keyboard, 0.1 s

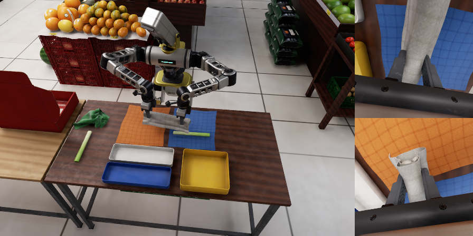R -167 1025 1017, 0 100 0, 27 0 96, 29. L 32 1026 964, 0 100 0, 26 0 96, 29. Base. Camera 1159, 0 72 69, 100 0 0

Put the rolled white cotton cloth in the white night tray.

R> x9 L> x9 B 6 0 0.7
